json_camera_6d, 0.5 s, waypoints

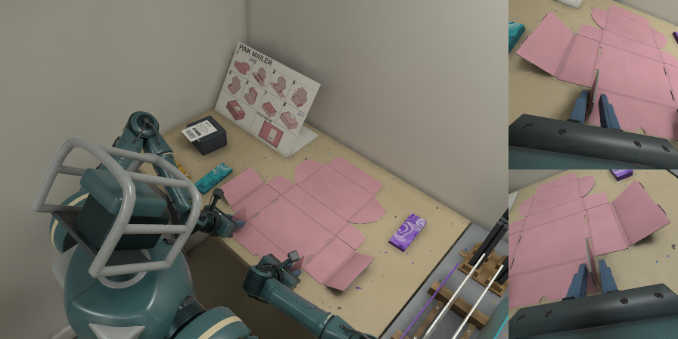R 112 289 1185, 51 8 86, 69 56 -46, 22. L -53 164 1302, 56 11 82, 70 47 -54, 22. Base. Camera 1089, 1 -70 -71
{"right": {"position": [0.112, 0.289, 1.185], "rotation": [0.516, -0.826, -0.227, 0.692, 0.558, -0.459], "gripper": 0.022}, "left": {"position": [-0.053, 0.164, 1.302], "rotation": [0.444, -0.877, -0.184, 0.702, 0.468, -0.537], "gripper": 0.022}, "base": [0.000, 0.000, 0.000]}

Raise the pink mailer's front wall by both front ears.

{"right": {"position": [0.110, 0.287, 1.187], "rotation": [0.520, -0.821, -0.237, 0.685, 0.566, -0.458], "gripper": 0.002}, "left": {"position": [-0.052, 0.161, 1.305], "rotation": [0.448, -0.872, -0.195, 0.696, 0.477, -0.537], "gripper": 0.001}, "base": [0.000, 0.000, 0.000]}
